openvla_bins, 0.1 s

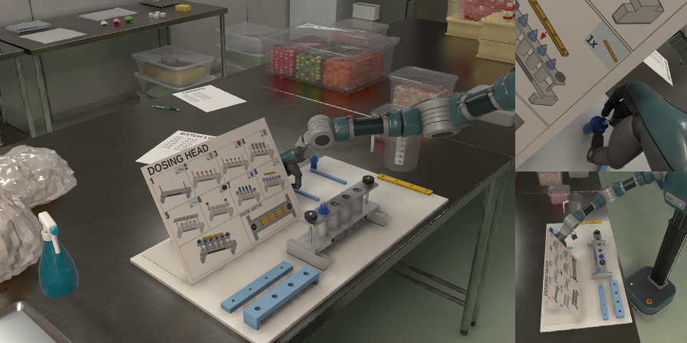R 79 49 1697, 2 89 45, -88 -20 43, 15, tips 17 24 107, 18 66 108, 7 43 75, -10 40 66, -22 39 60. Base. Camera 861, -1 -89 -45

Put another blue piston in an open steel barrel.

128 128 128 128 128 128 26 128 130 127 128 127 128 128 128 128 128 128 128 128 128 128 128 128 128
